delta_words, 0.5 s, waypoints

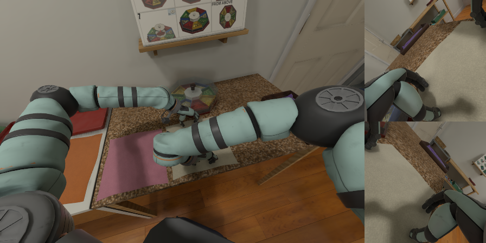R 38 445 185, 1 100 1, 98 -1 21, 46, tips 13 10 104, 17 68 105, 3 68 105. L -3 446 374, 3 100 0, -98 3 -22, 46, tips 13 -10 104, 18 -69 105, 4 -69 105. Base. Head 20 36. Camera 1263, -6 75 66, 100 8 0

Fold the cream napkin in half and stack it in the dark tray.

R down 7 tipaway 0 open 1t500500500i500500500m500500500 L down 7 open 1t500500501i500500500m500500500 B500500500
